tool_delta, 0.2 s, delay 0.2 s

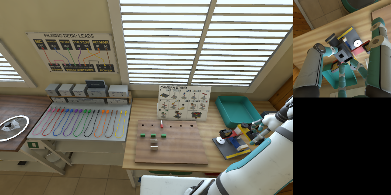R 642 655 359, -1 100 0, -24 0 97, 47, tips 0 -32 146, 102 -33 138, 18 25 146, -18 25 146, -103 -33 138. Base. Camera 1720, 0 71 70, 100 0 0

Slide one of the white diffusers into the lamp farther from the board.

R500500495500500500501t500501500i509497492m500500500r499500501l490496492 B500500500
